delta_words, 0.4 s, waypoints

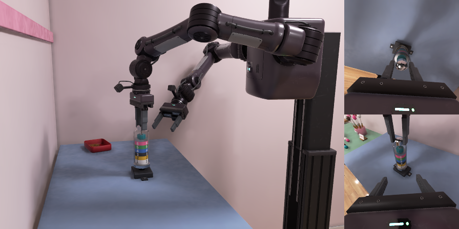R -33 295 1306, -44 57 -69, -84 0 54, 80. L -112 263 1182, 0 100 0, -47 0 88, 40. Base. Camera 452, 0 18 98, 100 -1 0

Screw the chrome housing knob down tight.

R down 1 L right 0 ccw 50 B500500500
